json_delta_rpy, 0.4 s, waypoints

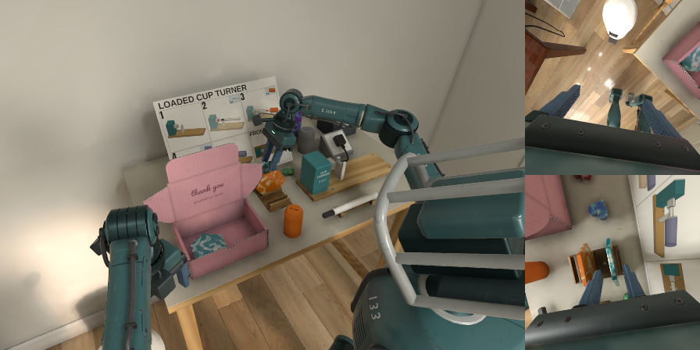R 577 -303 96, 16 29 -94, 89 -46 1, 36. L 448 250 174, 0 0 -100, 0 -100 0, 110. Base. Camera 108 414 756, 44 -63 -64, -82 -57 0

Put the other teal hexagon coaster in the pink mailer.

{"right": {"position": {"x": 3.1, "y": 6.0, "z": -17.4}, "rotation": {"roll": 0.1, "pitch": 0.0, "yaw": 0.0}}, "left": {"position": {"x": -0.1, "y": 0.1, "z": 0.2}}, "base": {"forward": -0.1, "left": 0.0, "turn_left": 0.0}}
